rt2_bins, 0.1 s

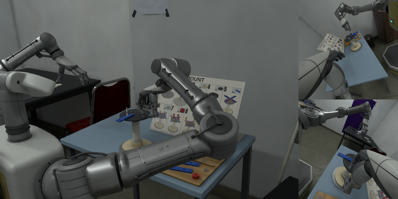R 525 -61 185, -15 7 -99, 2 100 7, 13, tips 16 30 122, 18 71 124, 7 47 80, -11 44 71. L 509 449 235, 0 0 -100, -36 93 0, 104, tips 6 35 118, 25 -136 118, 7 -137 118, -12 -138 114. Base. Camera -252 -830 611, 68 66 -31, 68 -73 -5

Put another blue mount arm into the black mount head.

0 130 115 112 126 123 125 225 128 128 128 128 128 128 128 128 128 128 128 128 128 128 128 128 128 128 0 128 128 128 128 128 128 128 128 128 128 128 128 128 128 128
